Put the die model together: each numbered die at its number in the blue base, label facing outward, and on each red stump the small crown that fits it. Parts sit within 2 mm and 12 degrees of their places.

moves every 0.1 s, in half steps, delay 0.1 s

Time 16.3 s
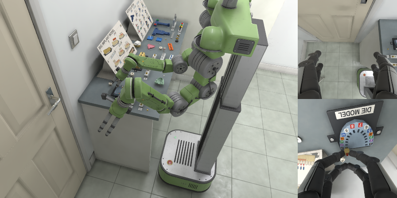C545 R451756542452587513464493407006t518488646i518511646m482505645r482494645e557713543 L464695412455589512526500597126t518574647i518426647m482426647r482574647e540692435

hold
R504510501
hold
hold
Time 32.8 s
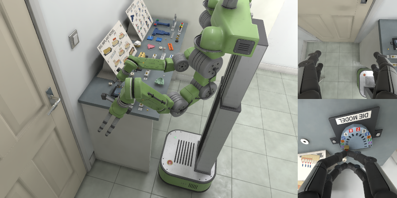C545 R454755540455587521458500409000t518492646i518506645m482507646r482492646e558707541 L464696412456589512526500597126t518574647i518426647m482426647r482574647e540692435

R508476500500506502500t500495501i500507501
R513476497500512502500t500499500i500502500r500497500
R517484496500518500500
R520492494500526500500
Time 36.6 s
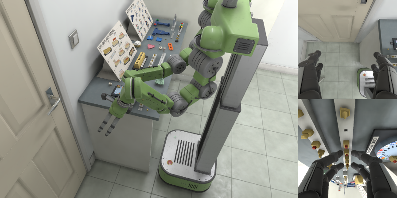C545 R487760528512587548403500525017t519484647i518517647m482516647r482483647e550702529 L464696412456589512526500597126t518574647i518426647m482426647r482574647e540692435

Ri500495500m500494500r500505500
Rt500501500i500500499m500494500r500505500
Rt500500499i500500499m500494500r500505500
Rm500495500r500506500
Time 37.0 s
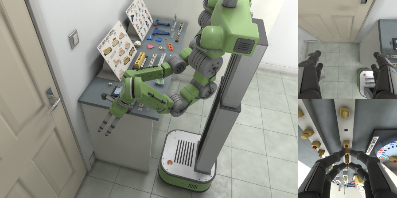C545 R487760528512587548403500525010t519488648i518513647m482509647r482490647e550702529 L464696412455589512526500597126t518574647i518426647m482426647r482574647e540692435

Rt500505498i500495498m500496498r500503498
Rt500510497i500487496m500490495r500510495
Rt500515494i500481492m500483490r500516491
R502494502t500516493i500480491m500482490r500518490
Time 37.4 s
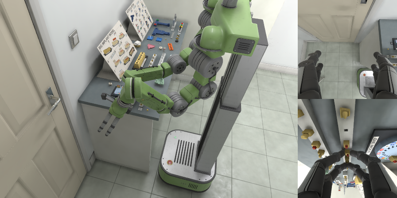C545 R487760528512587548403500525009t519488647i518513646m482505646r482493646e550702529 L464696412455589512526500597126t518574647i518426647m482426647r482574647e540692435

R502486502i500480491
R502474502
R503462503
R499456504500496500500
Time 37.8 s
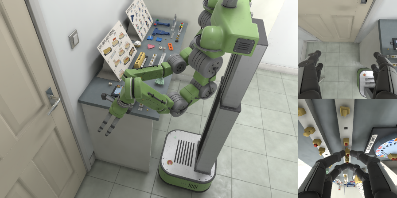C545 R487757528512587548403500525007t519490647i518513646m482505646r482494645e551701529 L464696412456589512526500597126t518574647i518426647m482426647r482574647e540692435

R492458507500486500500
R486468509500478500500t500512494i500482492m500486492r500514493
R481482514500470500500t500508497i500488496m500491496r500509497
R476494517500466500500t500507497i500490496m500493497r500507497
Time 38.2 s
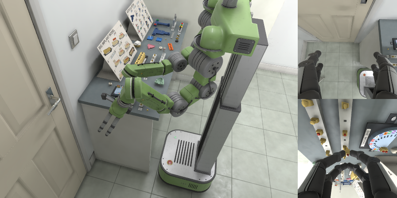C545 R485749529507587549401500514007t519490647i518513646m482505645r482494645e552698530 L464696412455589512526500597126t518574647i518426647m482426647r482574647e540692435

R474498517500464500500
R474500517500462500500t500507497i500490496
R476500517500460500500
R476500517500460500500
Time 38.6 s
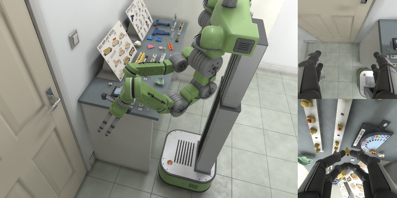C545 R479749533494587549401500488008t519489647i518513647m482505646r482493646e554701532 L464696412456589512526500597126t518574647i518426647m482426647r482574647e540692435

R474498517500462502500
R474498517500462502500
R474498517500462502500
R476500517502460500500
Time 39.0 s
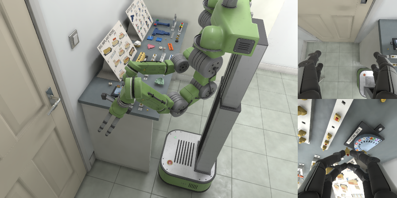C545 R473749535482587546407500464008t519489647i518513647m482505646r482493646e556703534 L464696412455589512526500597126t518574647i518426647m482426647r482574647e540692435

R474498517502460500500
R474498517500462500500
R476498517500462502500
R476498515500464502500
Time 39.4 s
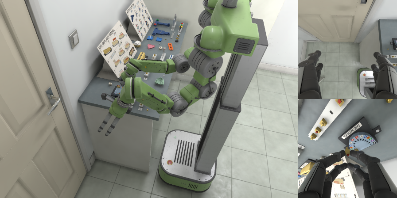C545 R466749539469587539422500438008t519489647i518513647m482505646r482493646e559706537 L464696412455589512526500597126t518574647i518426647m482426647r482574647e540692435

R479500514500466500500
R481500512500470500500
R485500511500474500500
R488500510498478502500
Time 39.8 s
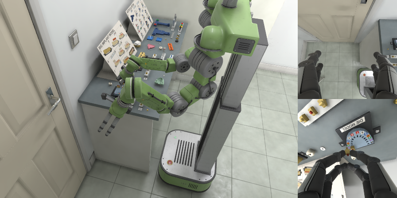C545 R462749541462587532437501423008t519489647i518513647m482505646r482493646e560707539 L464696412455589512526500597126t518574647i518426647m482426647r482574647e540692435

R490502508500482502500
R492506507500486502500
R497510503500492500500
R499510504500496500500
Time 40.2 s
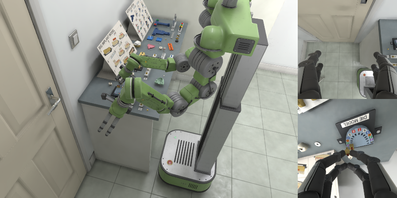C545 R459750542457587526448500415008t519489647i518513647m482505646r482493646e561708541 L464696412455589512526500597126t518574647i518426647m482426647r482574647e540692435

hold
hold
hold
hold
R502500500
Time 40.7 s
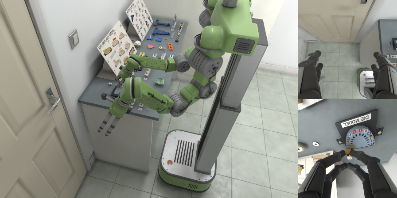C545 R458751542457587525449500414008t519489647i518513647m482505646r482493646e561708541 L464696412455589512526500597126t518574647i518426647m482426647r482574647e540692435

hold
hold
hold
R502502500489500506500
R500508498482502508500
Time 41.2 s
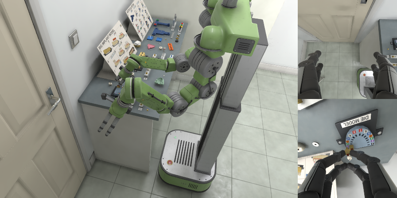C545 R458751542457587526449500414008t519489647i518513647m482505646r482493646e561708541 L464696412456589512526500597126t518574647i518426647m482426647r482574647e540692435

R499512496486502507500
R497514493
R495512495
R495510497
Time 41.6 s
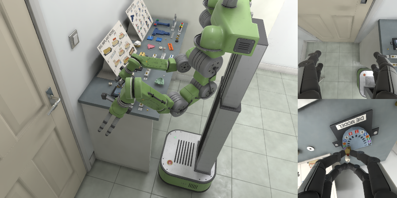C545 R458754541454587519448491415008t519489647i518513647m482505646r482493646e562710542 L464695412455589512526500597126t518574647i518426647m482426647r482574647e540692435

R498506498
R500506498
R502506500
R502510502
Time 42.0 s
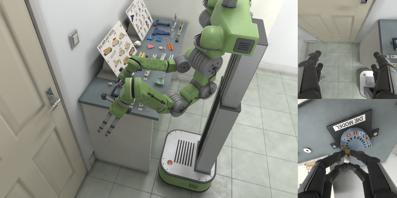C545 R457756540454587519449491415008t519489647i518513647m482505646r482493646e562710542 L464696412456589512526500597126t518574647i518426647m482426647r482574647e540692435

R502514502
R502514500i500488495m500492496r500508496
R504512501498500500500t500509496i500486494m500490495r500510495
R504512501t500510496i500485494m500488494r500512494
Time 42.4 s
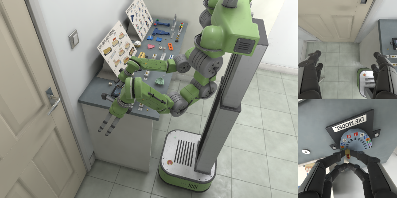C545 R456757540453586518449490415007t518489647i518513646m482505646r482493646e562710542 L464695412455589512526500597126t518574647i518426647m482426647r482574647e540692435

Rt500512495i500484493m500486493r500514493
Rt500513494i500482492m500484492r500516492
Rt501514494i500480491m500482491r500517491
hold
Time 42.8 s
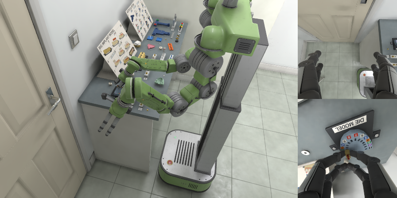C545 R457758540453587518449490415007t518489646i518512646m482505646r482494645e562710542 L464695412455589512526500597126t518574647i518426647m482426647r482574647e540692435

R504506501t501511496i500485494m500487494r500513494
R504502501t500504499i500495498m500496498r500505498
R502494500502500498500t500499500i500501500m500501500r500499500
R502486498507500497500t500499500i500501500m500501500r500499500
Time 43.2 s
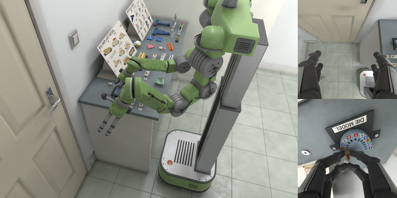C545 R457758540453587518449490415007t518489647i518512646m482505646r482493646e562710542 L464696412455589512526500597126t518574647i518426647m482426647r482574647e540692434

R500480498511500496500t500498500i500501500m500502500r500498500
R500484498t500498500i500502500m500502500r500498500
R502492500t500497500i500503500m500505500r500495500
Ri500502500m500508500r500494500
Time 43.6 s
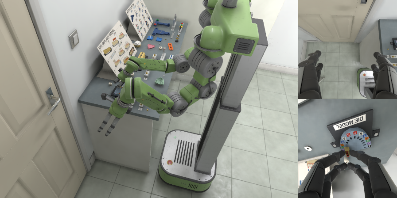C545 R456755540455587522449496414011t518487647i518514646m482507646r482491646e560709541 L464696412456589512526500597126t518574647i518426647m482426647r482574647e540692434

Ri500500501
hold
hold
R502494500505498497500t500506500i500495500m500496501r500503501
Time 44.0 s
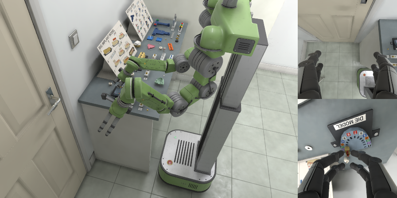C545 R456755540455587522449496414015t518485647i518516647m482515646r482486646e560709541 L464696412455589512526500597126t518574647i518426647m482426647r482574647e540692435

R502488498507498495500i500494500
R500488498t500506499i500494499r500504500
Rt500506500i500494500m500494500r500505500
Rt500506500i500494500m500494500r500505500
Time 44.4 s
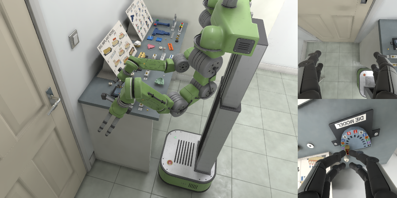C545 R456753540457587525449500414004t518490647i518511647m482511647r482488647e559708540 L464696412456589512526500597126t518574647i518426647m482426647r482574647e540692435

R503502503i500495500m500494500r500505500
R503506503r500505500
R504510501t500505498i500492497m500493497r500506498
R502514500t500507497i500490495m500490495r500509496
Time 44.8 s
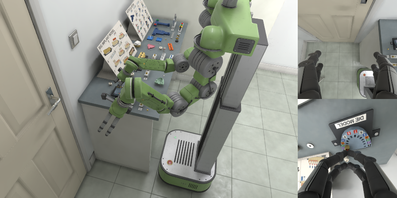C545 R456754540457587525449500414000t518495647i518507648m482506648r482492647e559708540 L464695412455589512526500597126t518574647i518426647m482426647r482574647e540692435

R504518501
R503518503
R503516503
R504516501
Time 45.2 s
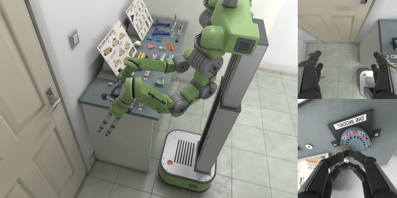C545 R456755540456586525449499414000t518496647i518506647m482505647r482493647e558708540 L464695412455589512526500597126t518574647i518426647m482426647r482574647e540692435

R504516501
hold
hold
R504510501t501504497i500492496m500493496r500506496
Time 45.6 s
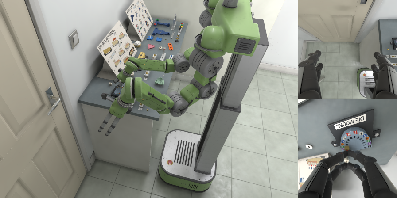C545 R456755540456587525449499414000t517496647i518506647m482505647r482493647e558708540 L464695412455589512526500597126t518574647i518426647m482426647r482574647e540692434

R504506501t501497499i500499498m500501498r500500498
R504502501t501490500i500507500m500509500r500492500
R504496501t501487501i500511501m500511501r500490501
R506484499502502500500t501488501i500512501m500510501
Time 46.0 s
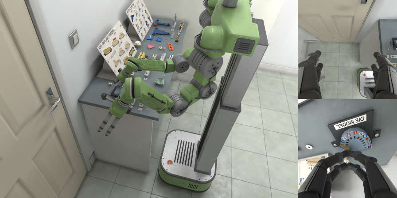C545 R456755540457587525449500414000t518493646i518507646m482507646r482492646e558708540 L464696412456589512526500597126t518574647i518426647m482426647r482574647e540692434

R509474498502506500500t500495500i500507500
R516478491500512500500t500499500i500502500r500498500
R523486487500520500500
R531492480500526500500
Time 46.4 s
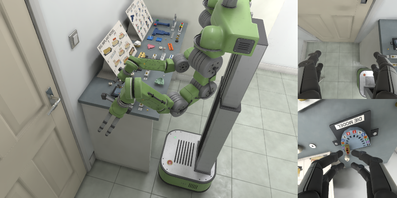C545 R458752539458587527446500416019t518482646i518518647m482517647r482483647e559707539 L464695412455589512526500597126t518574647i518426647m482426647r482574647e540692434

R536496475500532500500
R541498472500536500500
R545498471500540500500
R548498469500540500500
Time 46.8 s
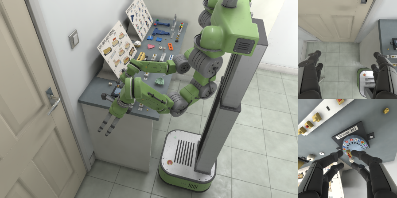C545 R465751534465587535429500429018t518483647i518517647m482517647r482483647e560707536 L464696412456589512526500597126t518574647i518426647m482426647r482574647e540692435

R546498469500540500500
R546500469500540500500
R546500469500540500500
R548500469500540500500
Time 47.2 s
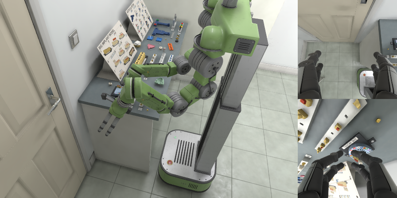C545 R474751528476586544412500452018t518483647i518517647m482517647r482483647e559706532 L464695412455589512526500597126t518574647i518426647m482426647r482574647e540692435

R548498469500542498500
R548500469498542498500
R546498467498540500500
R546498469500540500500
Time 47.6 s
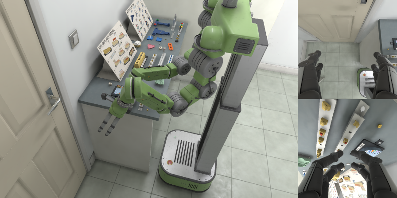C545 R484751521490587549402500480018t518483647i518517647m482517647r482483647e558703528 L464696412455589512526500597126t518574647i518426647m482426647r482574647e540692435

R546498469500540500500
R543500471500538500500
R541502472500534500500
R536508475498530498500
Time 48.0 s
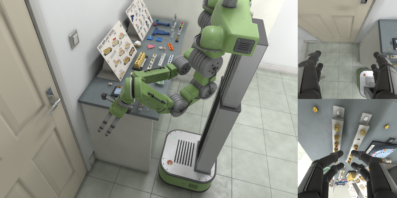C545 R493751515503587550400499507018t518483647i518517647m482517647r482483647e557700525 L464696412455589512526500597126t518574647i518426647m482426647r482574647e540692435

R531516480498526498500
R519530490500516500500e495500495 Le498502500
R511538496500506500500
R504532501
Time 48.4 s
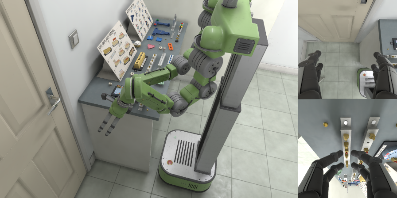C545 R499754510513586549403500525018t518483647i518517647m482517647r482483647e556699523 L464696412455589512526500597126t518574647i518426647m482426647r482574647e540692435

R502522500
R502512500
hold
R502500502
